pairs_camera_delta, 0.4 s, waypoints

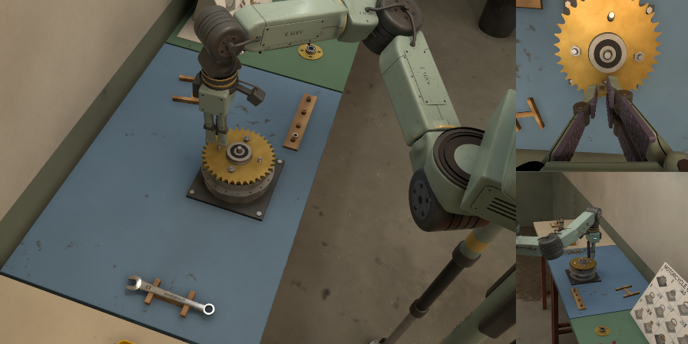R -80 -79 1037, -7 61 79, -26 76 -60, 12. Base. Camera 903, 8 -61 -79

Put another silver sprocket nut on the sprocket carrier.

position x=-4 y=+7 z=+4 rotation rx=-0.5 ry=-0.8 rz=-0.2 grip=-6 | base forward=+0 left=+0 turn_left=+0.0
